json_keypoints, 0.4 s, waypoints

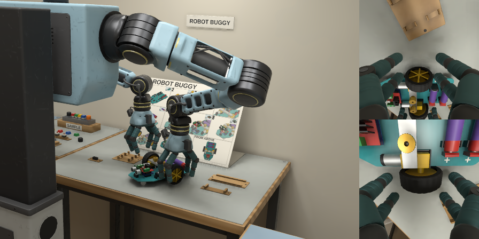R 339 -214 41, 0 0 -100, 90 -44 -1, 85, tips 18 -48 131, 19 53 131, -19 43 131, -19 -43 131. L 433 -29 69, -3 -7 -100, 90 -43 0, 49, tips 19 33 131, 19 -33 131, -19 -34 131, -19 34 131. Base. Camera -739 -737 534, 87 42 -25, 45 -89 4
{"right": {"points": [340.0, -214.4, 161.3, 292.5, -190.9, 41.6, 386.5, -237.0, 41.0], "thumb": [18.3, -48.1, 130.7], "index": [18.6, 52.8, 131.0], "middle": [-18.6, 42.7, 130.8], "ring": [-18.6, -42.6, 131.0]}, "left": {"points": [436.1, -21.0, 188.2, 463.8, -43.8, 68.6, 401.4, -13.7, 68.5], "thumb": [18.9, 32.7, 130.9], "index": [18.6, -32.8, 130.8], "middle": [-18.6, -34.2, 130.9], "ring": [-18.6, 33.8, 130.8]}, "base": [0.0, 0.0, 0.000]}

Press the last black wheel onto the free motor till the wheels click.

{"right": {"points": [342.5, -217.0, 211.6, 297.9, -195.0, 91.9, 386.0, -238.2, 91.4], "thumb": [18.4, -46.8, 130.5], "index": [18.6, 46.9, 131.2], "middle": [-18.6, 46.0, 131.1], "ring": [-18.6, -46.1, 131.2]}, "left": {"points": [429.0, 46.0, 259.2, 456.4, 23.2, 139.4, 393.9, 53.5, 139.5], "thumb": [18.9, 32.9, 130.9], "index": [18.6, -33.1, 130.9], "middle": [-18.6, -33.5, 130.9], "ring": [-18.6, 33.0, 130.8]}, "base": [0.1, 0.0, 0.000]}
